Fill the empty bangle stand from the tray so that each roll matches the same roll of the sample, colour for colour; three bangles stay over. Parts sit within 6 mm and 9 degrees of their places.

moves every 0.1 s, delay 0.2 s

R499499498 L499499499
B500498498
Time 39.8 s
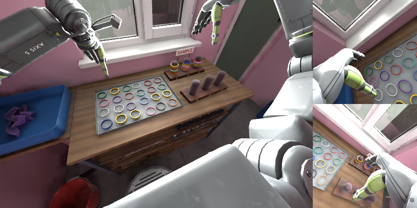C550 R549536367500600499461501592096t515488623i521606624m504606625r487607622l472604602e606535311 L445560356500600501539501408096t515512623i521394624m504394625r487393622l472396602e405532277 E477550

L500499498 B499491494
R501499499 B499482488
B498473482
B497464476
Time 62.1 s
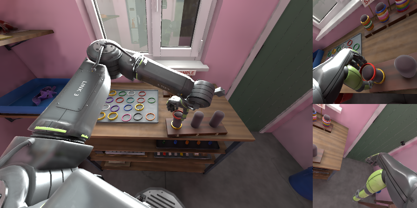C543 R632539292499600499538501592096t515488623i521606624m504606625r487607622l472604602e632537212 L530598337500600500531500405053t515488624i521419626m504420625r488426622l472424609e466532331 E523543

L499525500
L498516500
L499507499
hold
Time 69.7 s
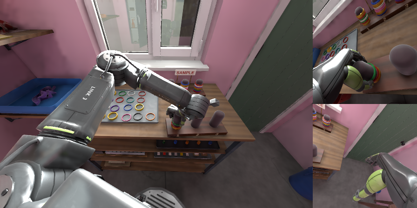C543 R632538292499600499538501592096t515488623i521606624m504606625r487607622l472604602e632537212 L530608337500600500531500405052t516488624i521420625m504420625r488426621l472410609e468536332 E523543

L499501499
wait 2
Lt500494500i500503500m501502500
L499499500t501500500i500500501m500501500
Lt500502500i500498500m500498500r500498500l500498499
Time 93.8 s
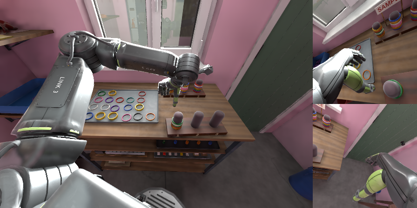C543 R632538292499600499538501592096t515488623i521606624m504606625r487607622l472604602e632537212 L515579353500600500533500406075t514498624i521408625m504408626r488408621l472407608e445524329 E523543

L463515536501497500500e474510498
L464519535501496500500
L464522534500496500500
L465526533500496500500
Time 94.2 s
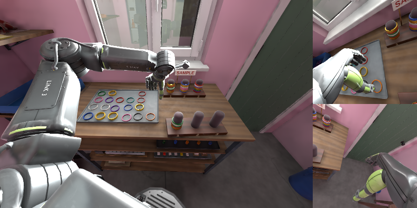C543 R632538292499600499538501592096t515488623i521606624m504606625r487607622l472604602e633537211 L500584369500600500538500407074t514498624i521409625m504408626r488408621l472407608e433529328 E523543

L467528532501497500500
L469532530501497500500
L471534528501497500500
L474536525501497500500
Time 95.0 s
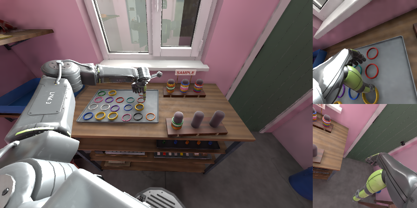C543 R632538292499600499538501592096t515488623i521606624m504606625r487607622l472604602e633537211 L475611394500600500546500411074t514498624i521409625m504408626r488408621l472407608e426544329 E523543

hold
hold
hold
L500499499
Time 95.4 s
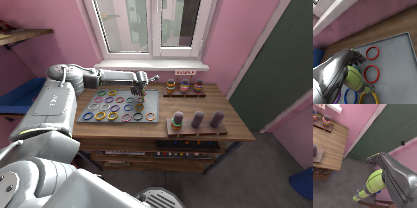C543 R632538292499600499538501592096t515488623i521606624m504606625r487607622l472604602e633537211 L473615395500600500546500411074t514498624i521409625m504408626r488408621l472407608e425545329 E523543

hold
L501499499
hold
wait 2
L499506499t501495500i500506500m500505499r500506500l500505501
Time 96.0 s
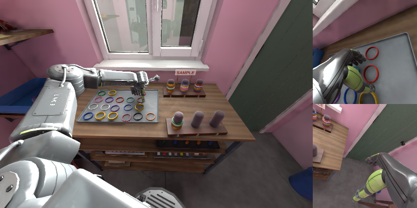C543 R632538292499600499538501592096t515488623i521606624m504606625r487607622l472604602e633537211 L474615395500600500546500411074t514498624i521409625m504408626r488408621l472407608e426545329 E523543

L500513499
L500514499t500495500i500506500m500505500r500506500l500505501
L499510499t500495500i500506500m500505500r500505500l500501499
L499505499t500495500i500506500m500505500r500505500l499499499
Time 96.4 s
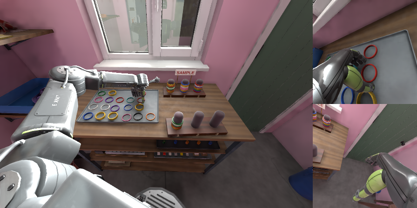C543 R632538292499600499538501592096t515488623i521606624m504606625r487607622l472604602e633537211 L474620395500600500546500411065t515494624i521415625m504413625r488414621l473416611e427547330 E523543

Li500505500m500505500r500505500l499497498
Lt500495500i500505500m500505500r500505500l499497498
L499501499t500501500i500500501m500505500r500505500l499496498
L499500499t500501500m500505500r500505500l499492498
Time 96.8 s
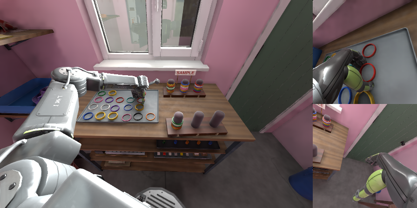C543 R632538292499600499538501592096t515488623i521606624m504606625r487607622l472604602e633537212 L474621395500600501546501411056t515490624i521419625m504418625r488419621l473418611e427548330 E523543

L499498499m500501500r500505500
L500490497t500493500i500502500m500499500r500502500
L503479493t500488499i500505499m500499500e498486498
L510468482t501486499i500507499m500502500
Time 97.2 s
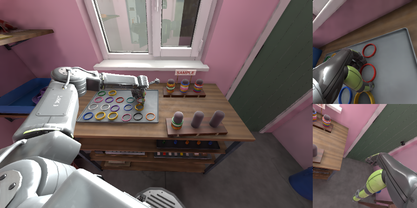C543 R632538292499600499538501592096t515488623i521606624m504606625r487607622l472604602e633537211 L474619395500600500546500411056t515491624i521419626m504420625r488425621l472410609e426547330 E523543

L518463471500501500500m500504499
L523465464499502500500i500509499m500506499r500501500
L526469461499503500500
L529474459499503500500
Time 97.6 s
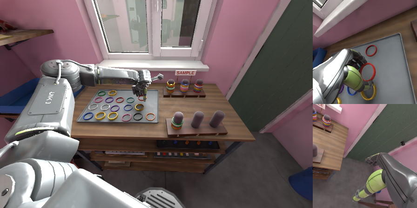C543 R632538292499600499538501592096t515488623i521606624m504606625r487607622l472604602e633537211 L481606384500600500545500411053t515488624i521420625m504419625r488425621l472410609e425539328 E523543

L532477458500504500500t500488499i500508499
L533479459500504500500
L535482459499504500500
L537484460499504500500
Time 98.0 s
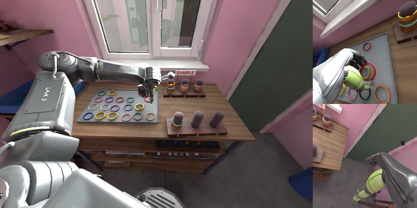C543 R632539292499600499538501592096t515488623i521606624m504606625r487607622l472604602e633537211 L494596367500600501540501408053t515488624i521420625m504420625r488426621l472410609e430534329 E523543

L538487461499504500500e535486503
L539489462500504500500
L540491464500504500500
L542494467499503500500
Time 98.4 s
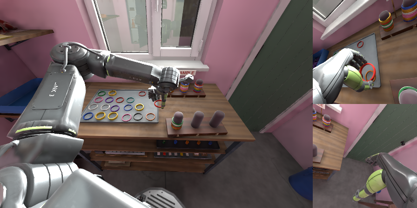C543 R632538292499600499538501592096t515488623i521606624m504606625r487607622l472604602e632537211 L509591353500600500535500406053t515488624i521420625m504420625r488426621l472410609e440529330 E523543

L540497471499503500500
L531499479
L520499487
L509499494
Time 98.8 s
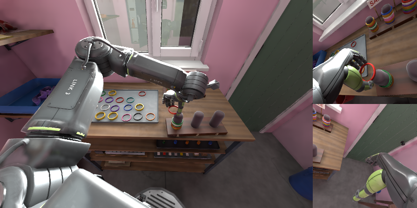C543 R632538292499600499538501592096t515488623i521606624m504606625r487607622l472604602e632537212 L526589339499600500531500405053t515488624i521420625m504420625r488426621l472410609e459526330 E523543

hold
hold
hold
hold
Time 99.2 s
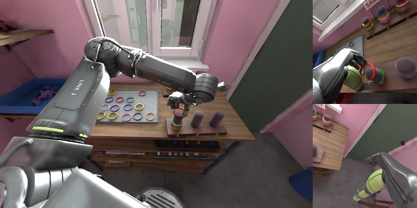C543 R632538292499600499538501592096t515488623i521606624m504606625r487607622l472604602e632537212 L530589337500600500531500405053t515488624i521420625m504420625r488426621l472410609e465526329 E523543

hold
hold
L498499500
hold
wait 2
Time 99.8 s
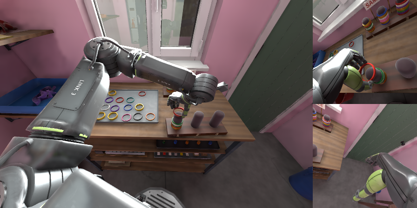C543 R632538292499600499538501592096t515488623i521606624m504606625r487607622l472604602e632537212 L530589337500600500531500405053t515488624i521420625m504420625r488426621l472410609e465527329 E523543

L499506499
L499515499
L499525499
L499530500
L499525499
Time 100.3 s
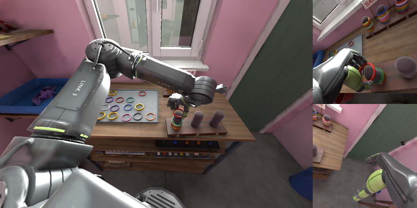C543 R632538292499600499538501592096t515488623i521606624m504606625r487607622l472604602e632537212 L530592337500600500531500405053t515488624i521420625m504420625r488426621l472410609e465528330 E523543

L499516499
L499507499
hold
hold
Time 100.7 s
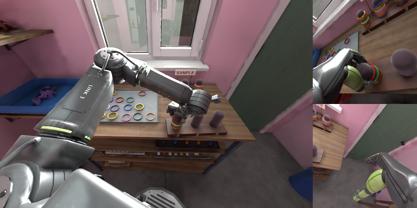C543 R632538292499600499538501592096t515488623i521606624m504606625r487607622l472604602e632537212 L530603337500600500531500405053t515488624i521420625m504420625r488426621l472410609e467534331 E523543

L498499500
Lt501491500i499505500m500503500
Lt500497500i500502500m500501500
L499498500t500501500i500499500m500499500r500499500l500499500
Lt500503500i500497500m500497500r500496500l500497499
L499496500t500505500i500495500m500495500r500494500l500495498
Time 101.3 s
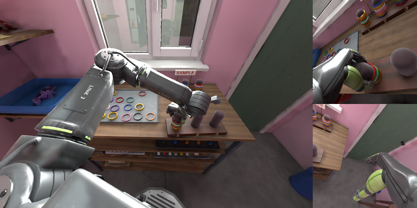C543 R632538292499600499538501592096t515488623i521606624m504606625r487607622l472604602e632537212 L530603337500600500531500405054t515489624i521420625m504420625r488426621l472410609e467534331 E523543

L499490499t500510500i500489500m500490500r500485500l500493497
L498481500t500507500i500491500r500486500l500497499
L495467502t500504500l500501500
L491457505i500499500
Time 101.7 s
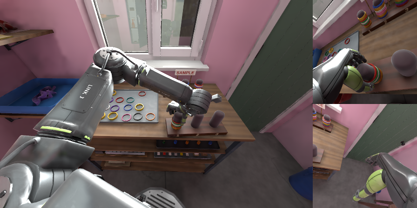C543 R632538292499600499538501592096t515488623i521606624m504606625r487607622l472604602e632537212 L530600337500600500531500405069t515496625i521412626m504412625r488415622l472406607e467533331 E523543

L480459512
L469468521
L461482526l500501501
L457494528
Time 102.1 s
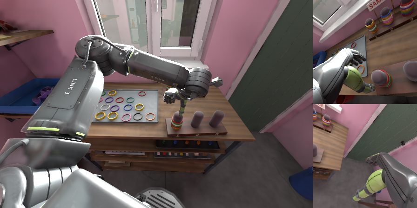C543 R632538292499600499538501592096t515488623i521606624m504606625r487607622l472604602e632537212 L522583343500600500531500405074t515498625i521409626m504409625r488409621l472407608e455524330 E523543

L457505529
L457512528l500499500e458509496
L459518527
L460520526
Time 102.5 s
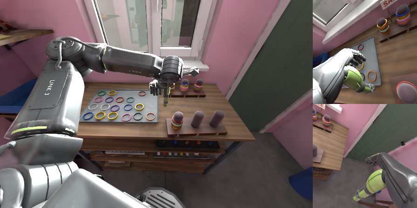C543 R632538292499600499538501592096t515488623i521606624m504606625r487607622l472604602e632537211 L504584355500600500531500405074t515498625i521409626m504409625r488409621l472408608e436527328 E523543

L461525525
L463528524
L465531522
L467534521501500499500
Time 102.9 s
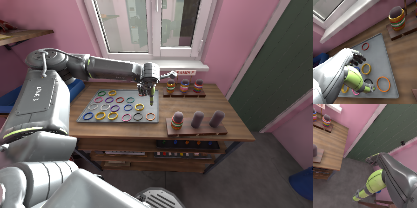C543 R632538292499600499538501592096t515488623i521606624m504606625r487607622l472604602e633537211 L490593365500600499531500405074t515498625i521409626m504409625r488409621l472408608e425533327 E523543

L471536518
L476535515
L484527510
L490518506500500500500
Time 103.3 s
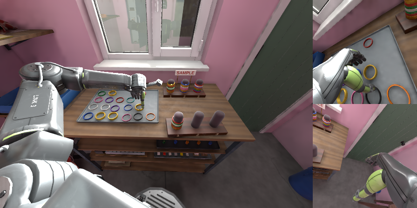C543 R632538292499600499538501592096t515488623i521606624m504606625r487607622l472604602e633537211 L476610374500600500530500405074t515498625i521409626m504409625r488409621l472408608e414543323 E523543

L495508502
hold
hold
hold
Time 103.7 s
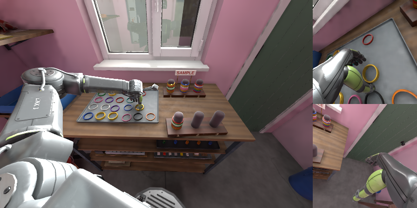C543 R632538292499600499538501592096t515488623i521606624m504606625r487607622l472604602e633537211 L473615376500600500530500405074t515498625i521409626m504409625r488409621l472408608e413545323 E523543

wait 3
L501499499
hold
hold
L499499500
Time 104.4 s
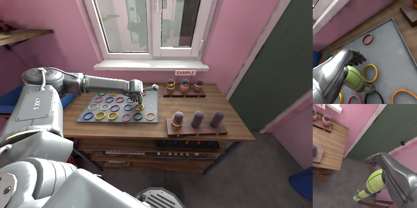C543 R632538292499600499538501592096t515488623i521606624m504606625r487607622l472604602e633537211 L474615376500600500530500405074t515498625i521409626m504409625r488409621l472408608e413545323 E523543

hold
L499503499t500496500i500504500m500505500r500506500l500505501
L499510499e504499502
L499513500t500496500i500504500m500505500l500505501e503502502
L499511500t500496500i500505500m500505500r500505500l500500499e503504502
L499508499t500496500m500505500r500505500l499498499
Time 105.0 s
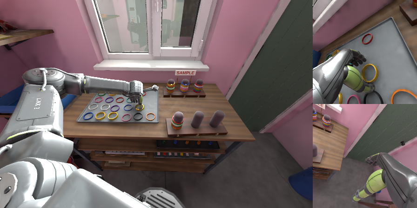C543 R632538292499600499538501592096t515488623i521606624m504606625r487607622l472604602e633537212 L474618376500600500531500405067t515495625i521412626m504413625r488414621l473415610e414545324 E523543

Lt500496500i500505500m500505500r500505500l499497498
Lt500496500i500505500m500505500r500505500l499497498
Lt500496500m500505500r500505500l499496498
Lt500496500i500505500m500505500r500505500l499492498
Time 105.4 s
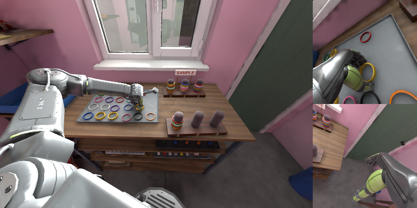C543 R632538292499600499538501592096t515488623i521606624m504606625r487607622l472604602e633537212 L473621376500600500531500405060t515491625i521416625m504417625r488418621l473418611e414546324 E523543

L499500499t500501500i500505500m499500500r500505500
L500494497t500501500i500505500m500499500r500505500
L502484496t500498500i500501500m500501500r500501500
L508472491t500491500i500501500m500502500
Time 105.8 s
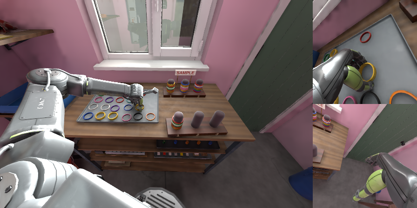C543 R632538292499600499538501592096t515488623i521606624m504606625r487607622l472604602e633537212 L474620376500600500530500405055t515490625i521420626m504420625r488425621l473411609e414546324 E523543

L517463482t501486499i500503499m500504499
L526461474i500505499
L532465470t501488499i500507499m500505499r500501500
L536469468
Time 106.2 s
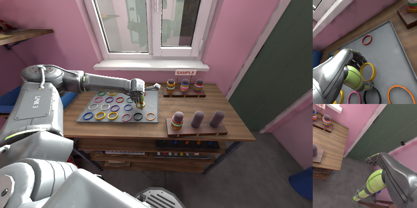C543 R632538292499600499538501592096t515488623i521606624m504606625r487607622l472604602e633537211 L479608371500600500531500405053t515488625i521419625m504420625r488425621l472410609e416540324 E523543

L538473467i499508500
L540477467t500489499e538481510
L542480468
L544483469
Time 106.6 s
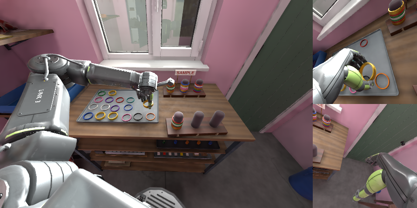C543 R632538292499600499538501592096t515488623i521606624m504606625r487607622l472604602e633537212 L492597359500600500531500405052t515487625i521420625m504420625r488426621l472410609e425535327 E523543

L545487470
L546490473500500500500
L546493476
L540496480e546493496
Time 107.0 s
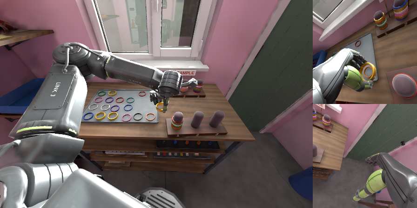C543 R632539292499600499538501592096t515488623i521606624m504606625r487607622l472604602e632537211 L514590345500600500531500405052t515488625i521420626m503421625r488426621l472410609e450529331 E523543

L528499487e533487492
L515499493e520488493
L505499497e508495497
Le503499499
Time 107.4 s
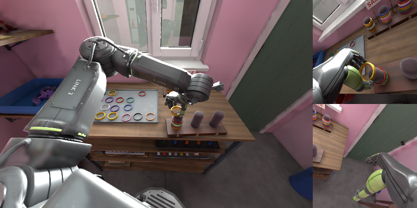C543 R632539292499600499538501592096t515488623i521606624m504606625r487607622l472604602e632537212 L528589338500600500531500405052t515488625i521420626m503421625r488426621l472410609e463525329 E523543

hold
hold
hold
hold
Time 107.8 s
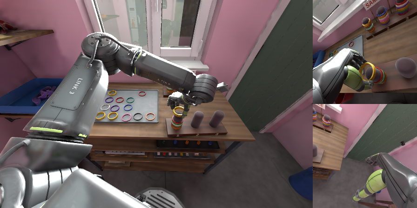C543 R632538292499600499538501592096t515488623i521606624m504606625r487607622l472604602e632537212 L530589337500600500531500405052t515488625i521420626m503421625r488426621l472410609e465524328 E523543

L498498500
hold
hold
hold
L498506499
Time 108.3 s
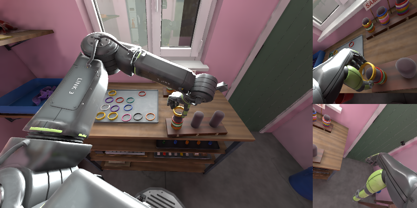C543 R632539292499600499538501592096t515488623i521606624m504606625r487607622l472604602e632537212 L530589337500600500530500405052t515488625i521420626m503421625r488426621l472410609e465524328 E523543

L498513499
L498521500t499489499i500507499
L498525500
L499521499
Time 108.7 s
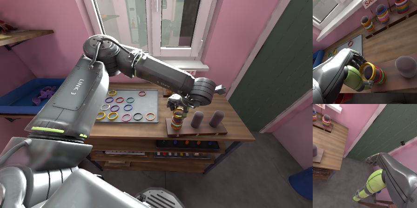C543 R632539292499600499538501592096t515488623i521606624m504606625r487607622l472604602e632537212 L530594337500600500530500405052t515488625i521420626m503421625r488426621l472410609e465527329 E523543

L499514499
hold
L498501499
hold
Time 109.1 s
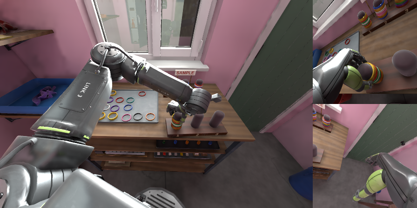C543 R632539292499600499538501592096t515488623i521606624m504606625r487607622l472604602e632537212 L530601337500600500530500405052t514488625i521420625m503421625r488426621l472410609e467530330 E523543

hold
L499499500t500491499i500505499m501503499
Lt500497500i500502500m500501500
L499498500t500501500i500499500m500499500r500499500l500499500
L499496500t500503500i500497500m500497500r500496500l500497499
L499489500t500505500i500495500m500495500r500494500l500495498
L498480500t501510500i500489500m500488500r500485501l500492497
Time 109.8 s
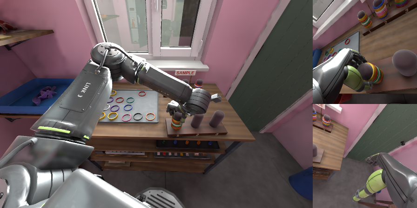C543 R632539292499600499538501592096t515488623i521606624m504606625r487607622l472604602e632537212 L530601337500600500530500405055t514489625i521419625m504420625r488426621l472410609e467530330 E523543

L492466503t501508500i500491500m500491500r500485500l500496498
L485457507500499500500t501504500l500501500
L473459513i500499500
L463470518500499500500l500503502
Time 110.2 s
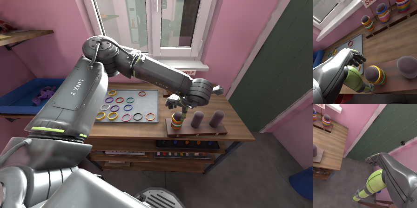C543 R632539292499600499538501592096t515488623i521606624m504606625r487607622l472604602e632537212 L527587339500600500531500405074t515498625i521409625m504409625r488410622l472404607e461523329 E523543

L456482522500498500500l500503501
L453492523500497500500
L451501524500497500500l500500501
L452507524500497500500l500498500
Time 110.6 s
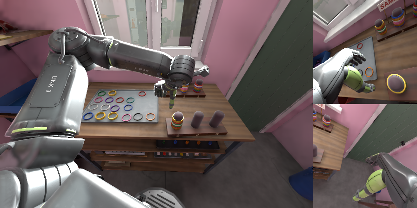C543 R632538292499600499538501592096t515488623i521606624m504606625r487607622l472604602e632537212 L510579348500600500534500406074t515498625i521409625m504409625r488408621l472409608e442521327 E523543

L453512524500497500500e459512492
L453515523500497500500e461513490
L455519522500497500500
L455522522500497500500
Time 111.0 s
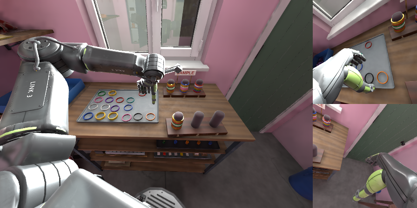C543 R632538292499600499538501592096t515488623i521606624m504606625r487607622l472604602e633537211 L490584358501600500538500407074t515498625i521409625m504409625r488408621l472407608e423527324 E523543

L457526521501496501500
L458528520501496501500
L461531519500497500500
L463533518500497500500
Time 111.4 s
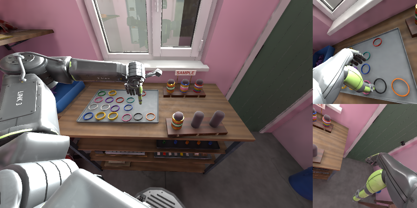C543 R632538292499600499538501592096t515488623i521606624m504606625r487607622l472604602e633537211 L471595368500600500543500409074t515498625i521409625m504409625r488408621l472407608e410536320 E523543

L467535516501498500500
L471534514501498500500e490511494
L479528509
L488518505
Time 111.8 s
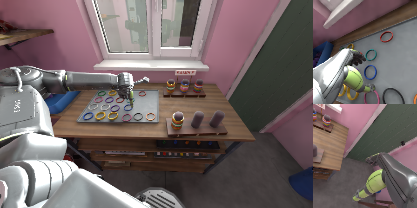C543 R632538292499600499538501592096t515488623i521606624m504606625r487607622l472604602e633537211 L457610375500600499546500411074t515498625i521409625m504409625r488408621l472407608e404542316 E523543

L494509502
hold
hold
hold
